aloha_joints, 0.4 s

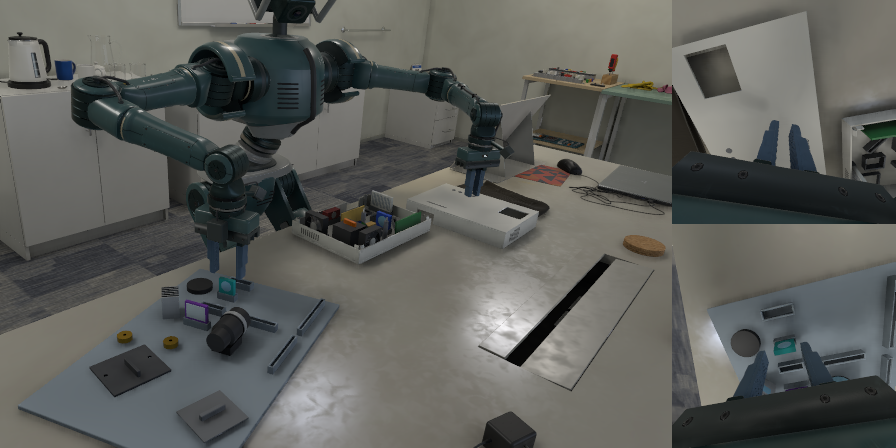R joints 70 86 -82 106 -94 78 -90, 369 -454 73, -1 1 -100, 94 35 -1, 46. L joints 84 49 -90 90 86 -86 15, 509 273 104, 1 1 -100, -44 -90 -1, 16. Torso joints 332. Base. Camera 1093 -1048 578, -57 72 -40, 76 64 7
[1.471, 0.858, -1.568, 1.562, 1.497, -1.495, 0.253, 0.14, 1.213, 1.505, -1.439, 1.846, -1.645, 1.366, -1.577, 0.42, 0.332, 0.000, 0.000, 0.000]

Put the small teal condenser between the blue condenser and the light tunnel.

[1.471, 0.858, -1.568, 1.562, 1.497, -1.495, 0.253, 0.14, 1.167, 1.486, -1.466, 1.829, -1.678, 1.291, -1.567, 0.42, 0.332, 0.000, 0.000, 0.000]
